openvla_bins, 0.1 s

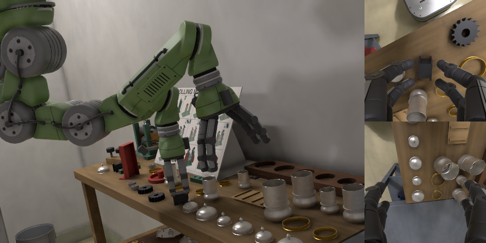R 114 64 1008, 37 92 10, 81 -37 46, 126, tips 18 -74 147, 18 74 147, -18 74 147, -18 -74 147. L -9 182 1290, 17 97 16, -7 -15 99, 36, tips 19 26 147, 18 -26 146, -18 -26 147, -18 26 147. Base. Camera 430, -17 -97 -16

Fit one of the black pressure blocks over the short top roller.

128 128 128 128 128 128 255 128 128 128 128 128 128 128 128 128 128 128 128 129 131 129 128 128 128 71 128 126 128 128 129 128 128 129 128 128 127 128 128 128 128
